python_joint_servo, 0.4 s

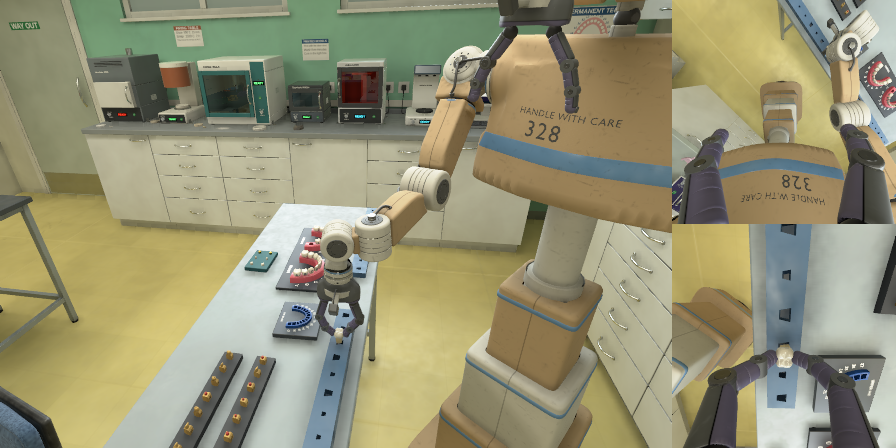R joints 35 -7 -3 52 51 -84 7, 459 -270 69, 1 0 -100, 62 -79 1, 14, tips 0 -15 145, 0 15 146. L joints 164 -18 -125 75 -21 81 -54, 281 -43 575, 0 0 -100, 0 -100 0, 126, tips 0 75 146, 0 -74 147. Torso joints 698. Base. Camera 880 218 679, -58 -67 -46, -75 67 -3
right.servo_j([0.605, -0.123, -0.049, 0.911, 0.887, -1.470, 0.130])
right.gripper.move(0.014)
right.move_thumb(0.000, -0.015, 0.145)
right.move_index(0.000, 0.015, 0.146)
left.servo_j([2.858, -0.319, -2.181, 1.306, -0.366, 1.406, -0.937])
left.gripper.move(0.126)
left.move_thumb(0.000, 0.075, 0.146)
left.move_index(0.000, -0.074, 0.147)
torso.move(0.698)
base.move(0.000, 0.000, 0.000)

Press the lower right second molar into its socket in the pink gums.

right.servo_j([0.486, 0.076, -0.222, 1.232, 0.967, -1.769, -0.086])
right.gripper.move(0.000)
right.move_thumb(0.000, 0.011, 0.131)
right.move_index(0.000, -0.023, 0.122)
